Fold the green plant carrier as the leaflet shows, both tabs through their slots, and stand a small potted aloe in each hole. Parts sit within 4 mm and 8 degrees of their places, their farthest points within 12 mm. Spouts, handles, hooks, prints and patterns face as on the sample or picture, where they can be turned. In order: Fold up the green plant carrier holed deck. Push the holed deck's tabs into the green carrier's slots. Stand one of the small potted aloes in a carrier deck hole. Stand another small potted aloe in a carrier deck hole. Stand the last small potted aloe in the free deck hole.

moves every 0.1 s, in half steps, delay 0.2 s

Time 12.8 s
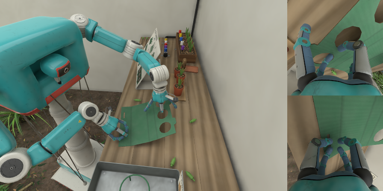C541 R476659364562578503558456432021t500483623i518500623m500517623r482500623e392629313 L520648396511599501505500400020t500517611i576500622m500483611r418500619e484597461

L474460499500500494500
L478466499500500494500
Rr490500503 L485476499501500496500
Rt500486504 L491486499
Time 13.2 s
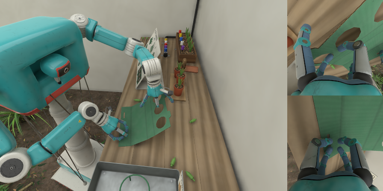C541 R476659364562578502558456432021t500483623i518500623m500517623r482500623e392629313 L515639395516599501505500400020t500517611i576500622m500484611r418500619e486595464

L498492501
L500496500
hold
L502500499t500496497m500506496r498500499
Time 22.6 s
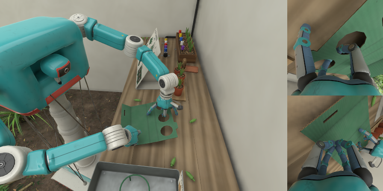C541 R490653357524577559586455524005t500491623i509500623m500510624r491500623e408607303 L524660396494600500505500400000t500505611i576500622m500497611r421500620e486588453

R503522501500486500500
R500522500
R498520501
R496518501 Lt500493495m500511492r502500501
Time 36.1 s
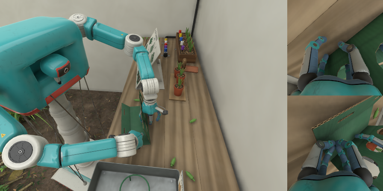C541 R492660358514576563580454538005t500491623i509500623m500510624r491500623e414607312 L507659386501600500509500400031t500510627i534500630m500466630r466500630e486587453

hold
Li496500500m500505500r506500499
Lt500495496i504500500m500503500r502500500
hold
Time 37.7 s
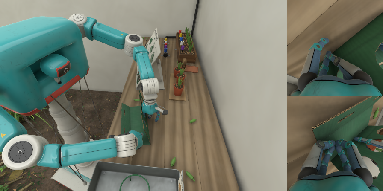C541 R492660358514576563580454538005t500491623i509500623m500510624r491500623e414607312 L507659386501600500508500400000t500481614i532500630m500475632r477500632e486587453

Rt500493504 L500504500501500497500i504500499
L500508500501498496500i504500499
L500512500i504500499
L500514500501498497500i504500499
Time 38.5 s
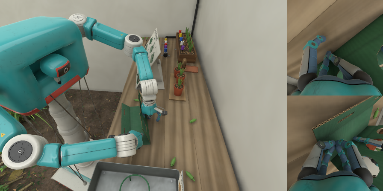C541 R492660358514576563580454539004t500492623i509500623m500510624r491500623e414607312 L506660386503600500510500400000t500481614i540500628m500475632r479500631e486587453

Li504500498
Li501500499
R497514499t500488503i504500500m500504499r488500503 Li499500499
R496504495t500478502i512500500m500512499r478500502 Li498500499
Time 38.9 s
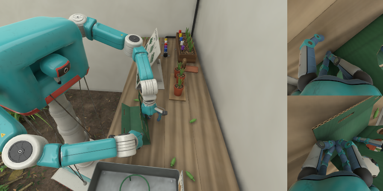C541 R492660358514576563580454539005t500491623i509500623m500510624r491500623e414607312 L506660386503600500510500400000t500481614i544500626m500475632r479500631e486587453

R495488491t500467501i520500500m500520500r466500500 L503512501i498500499
R492466484t500461498i526500500m500526500r456500496e492482471 Li498500499
R490448478496504501500t500458495i529500500m500529500r453500492 Li498500499
R483440470492512503500t500460492i530500500m500530500r469500495 Li498500499
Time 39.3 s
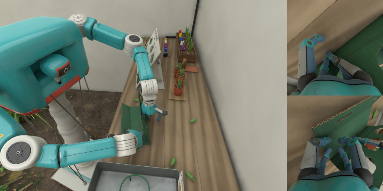C541 R491657357513576563580454539036t500472623i521500623m500522623r472500624e414607311 L506660386503600500510500400000t500481614i542500624m500475632r478500632e486587453

R475436464491522503500t500463492i530500499m500537498r482500500
R470438464487528505500t500482498i522500500m500536496r495500504
R472446469487532507500t500501504m500529494r500500504
R483456483488538508500t500510506m500522494
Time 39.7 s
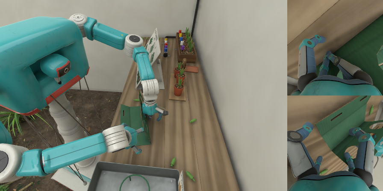C541 R486645350518580557585458532114t500427617i556500624m500555624r434500620e409601300 L507660386502600500510500400000t500481614i540500623m500475632r478500632e486587453

R490466495491540510500t500511505m500515494r502500501 Lr501500500
R494470502491542510500m500512495
R496472506491542510500m500505498r501500500
R493476505491542512500m500490503 Lr499500500
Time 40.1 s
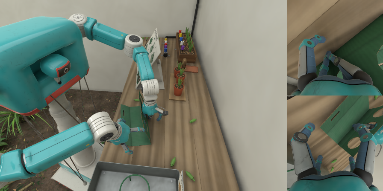C541 R483638347526586543593466511126t500434623i565500624m500575620r435500623e404596292 L507660385502600500510500400000t500481614i540500623m500475632r479500632e486587453

R493476505491540512500m500487504
R493476505491540512500m500488503 Lr499500500
R494476506493540511500m500494502
R494476506493540511500m500497501
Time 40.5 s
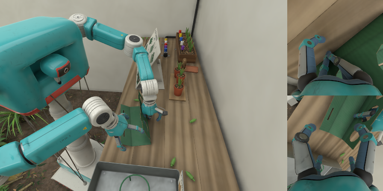C541 R481633348530591529595474484120t500436623i565500624m500569622r436500623e406591291 L506660385502600500510500400000t500481614i540500623m500475632r480500631e486587453

R493476505491540510500
R493478505491540512500
R494478506491540512500 Lr499500500
R500478511491538510500
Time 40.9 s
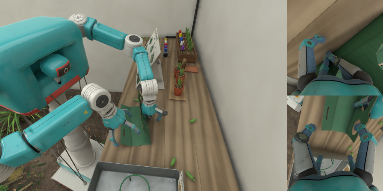C541 R480628348529595514588479457115t500436623i565500624m500565623r436500623e410587293 L506660385503600500510500400000t500481614i540500623m500475632r481500631e486587453

R507484514494530508500e531478527
R521492524498518505500
R534500530499508503500
R533502529 Lr499500500
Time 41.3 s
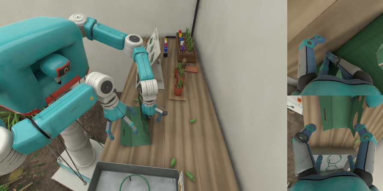C541 R480624351525597503576483437115t500436623i565500624m500565623r436500623e415583298 L506660385503600500510500400000t500481614i540500623m500475632r481500631e486587453

R527502522
R513502512
hold
hold
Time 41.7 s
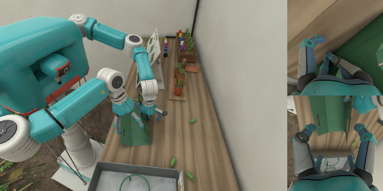C541 R486625356524597502575483436115t500436623i565500624m500565623r436500623e421582306 L506660385502600500510500400000t500481614i540500623m500475632r481500631e486587453

hold
hold
R502498499
hold
R502500499 Lr499500500
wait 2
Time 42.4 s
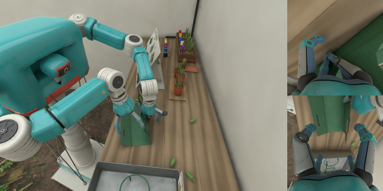C541 R487625356524597502575483436115t500436623i565500624m500565623r436500623e422582306 L506660385503600500510500400000t500481614i540500623m500475632r481500631e486587453

hold
R510504503
R518514504500498500500
R523524505
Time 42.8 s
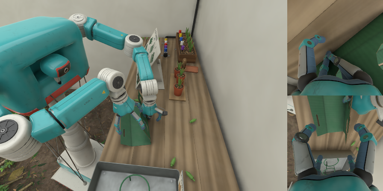C541 R487625356524597502575483436115t500436623i565500624m500565623r436500623e422582306 L506660385503600500510500400000t500481614i540500623m500475632r481500631e486587453

R522534503500498500500
R511540502
R496540501
R479532505499500503500
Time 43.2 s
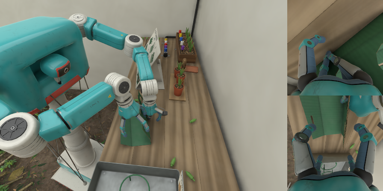C541 R492632357524597503576483437115t500436623i565500624m500565623r436500623e423585310 L506660385502600500510500400000t500481614i540500623m500475632r481500631e486587453

R468524511
R466518523499500504500
R465518533 Lr499500500
R468520543499498504500i496500500
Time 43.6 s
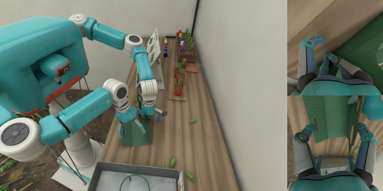C541 R487638359523597502575483437115t500436623i567500623m500565623r436500623e422589309 L506660385503600500509500400000t500481614i540500623m500475632r483500631e486587453

R473518539i495500500
R486510522m500495501
Ri495500501 Lr499500500
Rm500494502
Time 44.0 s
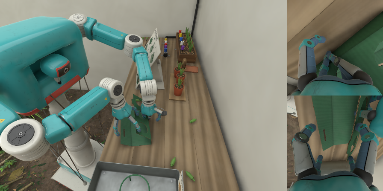C541 R482641366521598502576485436118t500436623i566500622m500568622r436500623e422592311 L506660385503600500509500400000t500481614i540500623m500475632r483500631e486587453

R500498500500500500500 L500498500500500500500
Ri496500502m500494502
Ri496500502
hold
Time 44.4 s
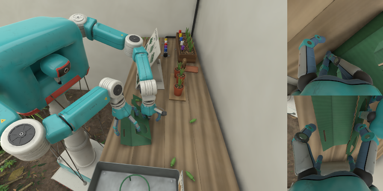C541 R482642366522598502575484436116t500436623i565500622m500566623r436500623e422592312 L506660385503600501509500400000t500481614i540500623m500475632r483500631e486587453

R498500501m500494501
R497502503i496500501 L503500501
R492506507499498504500 L505506502500498500500
R486512515500498506500 L506508504
R482518532 L506510504r503500499
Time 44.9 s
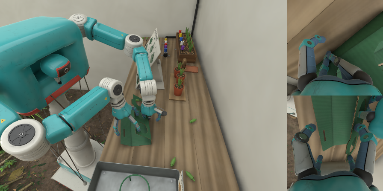C541 R482641366522598502575484436115t500436623i564500623m500564623r436500623e422592312 L506660385504600501509500400000t500481614i540500623m500475632r483500631e486587453

R479522543
R477524550500498500500m500495502 L506510504500496500500r505500499
R480526552501498496500
R484526546501498491500 Lr505500499
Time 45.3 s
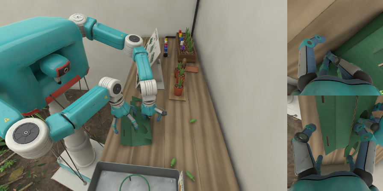C541 R479644372521598502576486436115t500436623i564500623m500564623r436500623e422594315 L506660385504600500509500400000t500481614i540500623m500475632r482500631e486587453

R489526534501498485500 L503512503500498500500r507500499
R491530518502498476500i498500500m500496501
R496530508503500471500i499500500
R498524501501500474500
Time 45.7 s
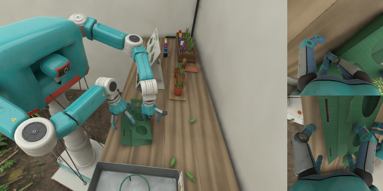C541 R476648380527596503575481436114t500436623i563500624m500563624r436500623e422599318 L506660385503600500510500400000t500481614i540500623m500475632r480500631e486587453

R498516501502498482500m500498500
R500508500501498491500i501500500
Rm500499500
Rm500499500
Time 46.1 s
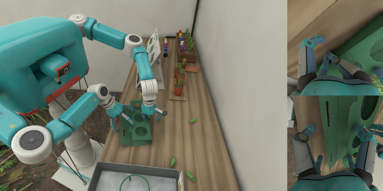C541 R476654381546589505570468436113t500436623i562500623m500563624r436500623e418605315 L506660385503600500510500400000t500481614i540500623m500475632r481500631e486587453

Ri501500500
Rt500507500i494500500m500494500r506500500
R504500501t500513500i488500500m500489500r512500500 Lr504500499
R509500501m500489500r512500500
R513500502t500508500i488500500m500488500r512500500
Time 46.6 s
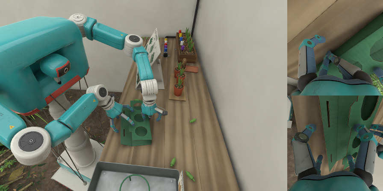C541 R476654381547588505569467436112t500437623i563500623m500563623r437500623e417605315 L506660385503600500510500400000t500481614i540500623m500475632r481500631e486587453

R515498501t500504500i494500500m500490500r505500500
R515498501499500503500t500503500i494500500m500495500r505500500
R515498501499500504500t500504500i494500500m500495500r503500500
R515496501500500506500t500500501i490500500m500490500r511500500
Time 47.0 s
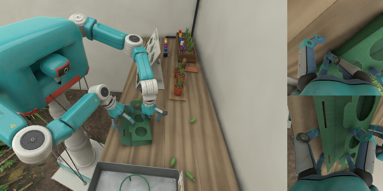C541 R478654382547588505570467436089t500449623i552500623m500552623r450500623e418605316 L506660385503600500510500400000t500481614i540500623m500475632r480500631e486587453

R515496501500500506500t500507500i480500498m500480498r520500497e512486509
R513496500500500506500t500514499i472500495m500472495r528500494
R511496500500500506500t500495499i503500500m500503500r495500500
R510496503499500504500t500497500i513500502m500513501r486500502 Lr503500499
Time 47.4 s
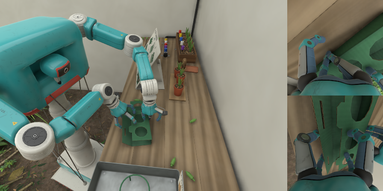C541 R481653382544590505571469437078t500451624i544500623m500543623r459500623e420603318 L506660385503600500510500401000t500481614i540500623m500475632r480500631e486587453

R510496503499500503500i521500502m500520502r480500502
Ri511500500m500515500r486500500
Ri506500500m500504500r494500500
Rm500499500r501500500
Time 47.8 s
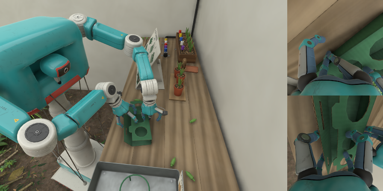C541 R482653382541591504572471437079t500453623i545500623m500545623r454500623e422601319 L506660385503600500510500401000t500481614i540500623m500475632r480500631e486587453

Ri501500501m500496500r504500500 L502498499500500500500
Ri499500501
R500498500m500497500r503500500
Ri497500500m500497500
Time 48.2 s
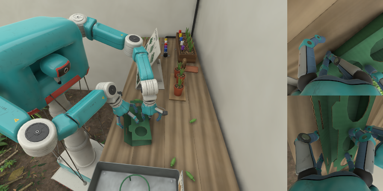C541 R483653382541591505572471437083t500453623i551500623m500549623r450500623e422601319 L507660385502600500510500401000t500481614i540500623m500475632r480500631e486587453

Ri497500500m500497500
Ri496500500 L498498501
Ri496500500 L497502503
R503496501i495500500m500497501 L497506503501500497500
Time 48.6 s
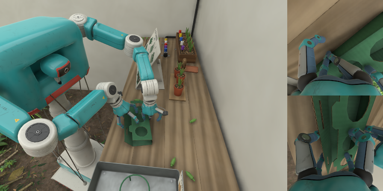C541 R483653382541591504572471437081t500453623i550500623m500548623r453500623e422601319 L507660385502600500510500400000t500481614i540500623m500475632r481500630e486587453

R503496503501502502500 L496510506501498497500
R504496501t500501500i496500499
R503498501499500503500
R503498501i500500499m500499500 Lr500500501
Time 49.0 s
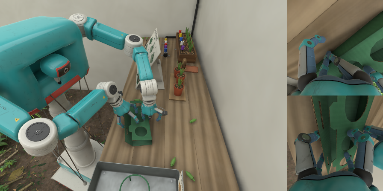C541 R483652382541591504571471436079t500453623i546500623m500546624r453500623e422601320 L506660385504600500510499401000t500481614i540500623m500475632r482500630e486587453

Ri502500500
Ri502500501m500500499 Lr499500500
hold
Ri501500501
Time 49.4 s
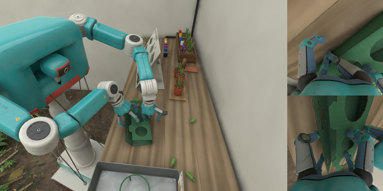C541 R484652382540592504572471436079t500453623i545500622m500546624r453500623e422600320 L506660385504600500510499401000t500481614i540500623m500475632r482500631e486587453

Lr506500499
Lm501504499
Ri498500500m500500501 Lm501504499r509500498
Lm501503499r504500499
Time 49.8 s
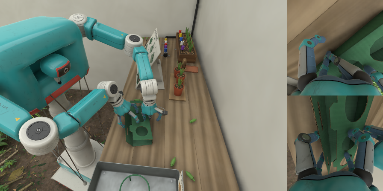C541 R483652382540592504572471436079t500453623i549500623m500546623r453500623e422600320 L506660385503600500510499400000t500481614i540500623m500475632r478500632e486587453

Lm501502500r503500499
Ri498500500 Lm501502500
Ri498500500
hold
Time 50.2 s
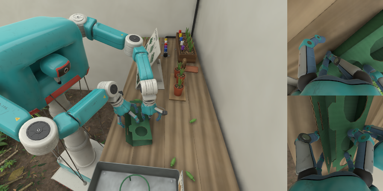C541 R483652382540592504572471437080t500453623i548500623m500547623r453500623e422600320 L506660385503600500510499401000t500480614i540500623m500475631r479500631e486587453

Ri498500500
R502498499499500504500 L501510502502500495500
R506498500499500509500 L499510503502500489500
R511498500500500513500 L499510503502500487500
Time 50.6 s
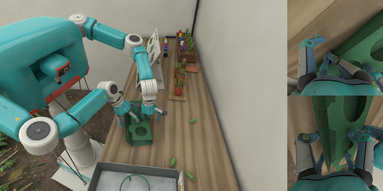C541 R483652382540592504572472437080t500453623i547500623m500547624r453500623e422600320 L506660385503600500511500401000t500480614i540500623m500474632r479500631e486587453

R510498499498502513500 L499510503502500487500
R508500499498502513500
R506500500500500511500 L501512504502498493500
R506500500500500511500
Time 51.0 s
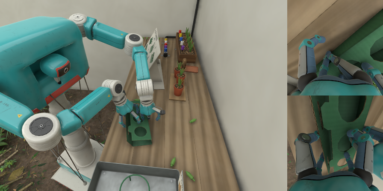C541 R485652382532595503574477437080t500453623i546500623m500546624r453500623e424599323 L506659385510599501510500400000t500480614i540500623m500474632r479500631e486586454

R506500500498500511500 L501512504501500497500
R504502501499500509500m500500499
R504502501499500509500i501500500
R504502501499500509500
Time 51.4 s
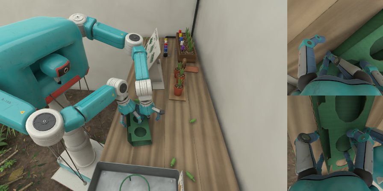C541 R485652382524597502576483437080t500453623i545500623m500546624r453500623e426598326 L506659385512599501510500401000t500480614i540500623m500474632r479500631e486586454

R504502501
R506502500499502503500t500503500
R506500500500502500500i502500501m500500501
R509500501
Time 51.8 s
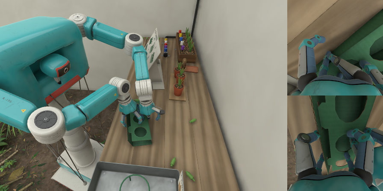C541 R486652382521598502577485437081t500452623i546500622m500546623r453500623e427597327 L506659385512599501510500401000t500480614i540500623m500474632r479500631e486586454

R509500501499502498500
R511498500t500504500i502500501 Lr502500500
R513498502m500501500 Lr503500499
R513496502499500498500 Lr498500500
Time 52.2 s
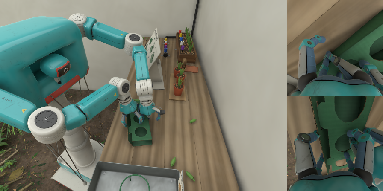C541 R487652383522597502576484437081t500452623i547500623m500546623r453500623e427597328 L506659385512599501510499401000t500480614i540500623m500474632r479500631e486586454

R511496502t500506500 Lr496500501
R511496500 Lr494500501
Rr502500500
Rt500507499 Lr497500500
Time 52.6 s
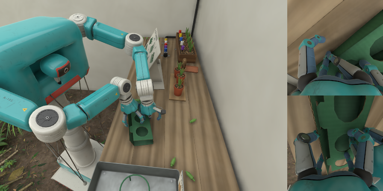C541 R488652383523597502577484438082t500451623i548500623m500547623r452500623e427596329 L507659386512599501510500401000t500480613i540500623m500474632r481500631e486586454

Rr503500500
Rt500508499
R506498500501502496500i499500500r504500500
R502498499502502493500t500508500 Lr499500501
R497500497501502491500t500508500
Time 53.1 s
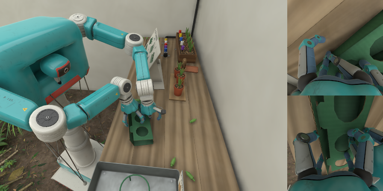C541 R488652383522597502577484438082t500451623i548500623m500547623r452500623e427596329 L507659386512599501510500401000t500480613i540500623m500474632r481500630e486586454

R493500498502502487500t500508500
R489502498501502485500
R484504497502502487500t500506500 Lr496500501
R482504498502500487500t500504500r499500500 Lr495500501
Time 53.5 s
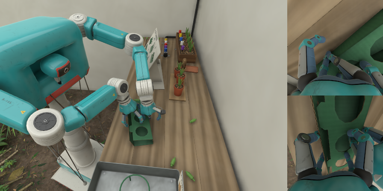C541 R487652383529596503575479437079t500455623i547500623m500547623r454500623e426598326 L507660386512599501510500401000t500480613i540500623m500474632r483500630e486586454

R482504496502500487500t500502500m500499500r498500500
R484504497501500491500i497500499e489504481 Lr494500501
R489502500502498493500t500499500
R492500501t500498501m500498500 Lr493500502
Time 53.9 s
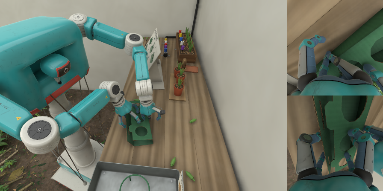C541 R484653382539592504572472437076t500458623i548500623m500548623r455500623e422601320 L507660386513599501510500400000t500480613i540500623m500474632r483500630e486586454

Rt500497500i498500500
Rt500497500
Rt500497500 Lr496500501
Rt500497500m500497500
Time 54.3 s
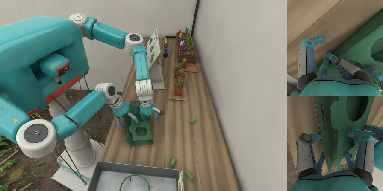C541 R482653382542591506572470437078t500457623i547500623m500548623r454500623e421601318 L507660386513599501510500400000t500480613i540500623m500474632r483500630e486586454

Lr497500501
Ri498500501
hold
Rm500497500 Lr499500500
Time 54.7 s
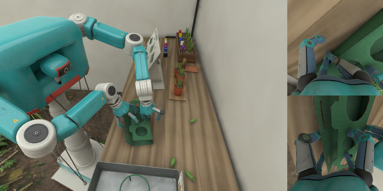C541 R482653382542591505572471437081t500453623i547500623m500548623r454500623e421601318 L507660386513599501510500400000t500480613i540500623m500474632r483500630e486586454

hold
L494510502499498503500
Ri499500500 L496512501499498509500
L499512503498498518500
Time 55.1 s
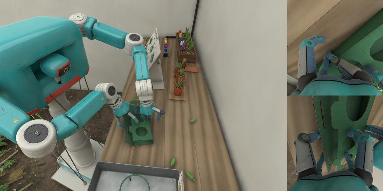C541 R482653382542591506572471437080t500453623i546500623m500546623r454500623e421601318 L507660386513599501510500400000t500480613i540500623m500474632r483500630e486586454

L501512502497498520500
Rt500501500 L500512500498500518500
Ri499500500m500499500 L498510501500500511500
L496510501
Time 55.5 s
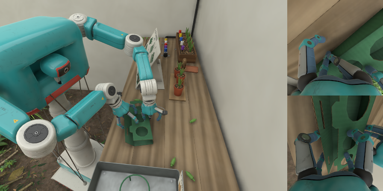C541 R482653382542591506572471437080t500453623i546500623m500546623r454500623e421601318 L507660386503600500510499401000t500480613i540500623m500474632r483500630e486587453

Lm500503500
hold
R503498501i499500500
R509496501498502511500t500501500
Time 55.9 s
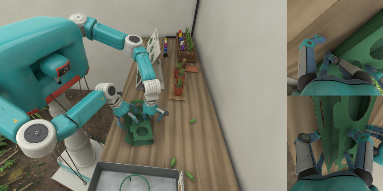C541 R482653382542591506572471437079t500453623i546500623m500546623r454500623e421601318 L507660386499600500510500401000t500480613i540500623m500474632r483500630e485588452

R516494503497502520500i500500499m500499500
R518492504497500522500m500501500
R516492503497500522500i501500500
R514494504499500522500
